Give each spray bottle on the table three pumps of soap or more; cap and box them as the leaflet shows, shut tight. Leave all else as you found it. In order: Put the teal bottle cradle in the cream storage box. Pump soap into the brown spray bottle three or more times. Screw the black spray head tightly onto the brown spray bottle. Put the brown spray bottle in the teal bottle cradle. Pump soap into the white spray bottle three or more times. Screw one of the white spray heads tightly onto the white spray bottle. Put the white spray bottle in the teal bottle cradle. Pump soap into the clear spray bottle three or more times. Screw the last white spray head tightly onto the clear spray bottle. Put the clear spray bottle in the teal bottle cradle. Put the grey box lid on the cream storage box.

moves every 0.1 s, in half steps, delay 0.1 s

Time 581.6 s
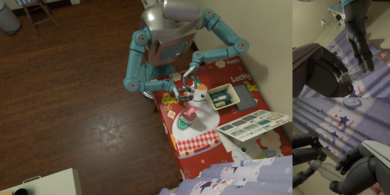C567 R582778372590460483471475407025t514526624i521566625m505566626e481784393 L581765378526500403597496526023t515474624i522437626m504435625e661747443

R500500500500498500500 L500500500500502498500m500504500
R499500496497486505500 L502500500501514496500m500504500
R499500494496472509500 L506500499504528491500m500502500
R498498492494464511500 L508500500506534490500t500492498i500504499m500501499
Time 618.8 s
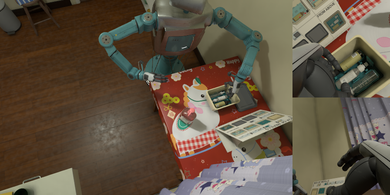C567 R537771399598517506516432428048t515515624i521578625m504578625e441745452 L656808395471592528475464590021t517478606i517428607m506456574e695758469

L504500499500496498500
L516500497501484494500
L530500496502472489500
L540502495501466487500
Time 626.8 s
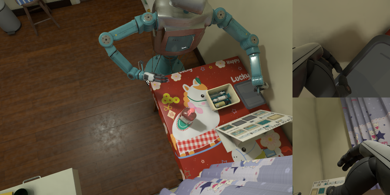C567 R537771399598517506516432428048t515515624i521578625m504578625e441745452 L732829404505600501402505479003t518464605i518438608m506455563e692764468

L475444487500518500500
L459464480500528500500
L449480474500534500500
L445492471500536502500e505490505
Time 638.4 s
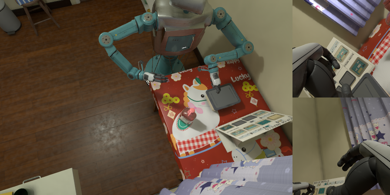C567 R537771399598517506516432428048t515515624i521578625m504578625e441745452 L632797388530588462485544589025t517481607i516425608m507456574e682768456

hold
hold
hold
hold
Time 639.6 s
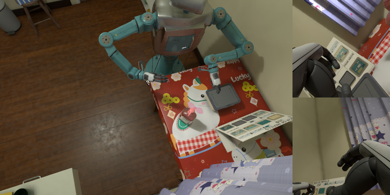C567 R537771399598517506516432428048t515515624i521578625m504578625e441745452 L632797388530588462485544589025t517481607i516425608m507456574e682768456

hold
hold
hold
hold
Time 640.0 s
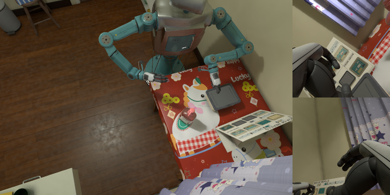C567 R537771399598517506516432428048t515515624i521578625m504578625e441745452 L632797388530588462485544589025t517481607i516425608m507456574e682768456

done
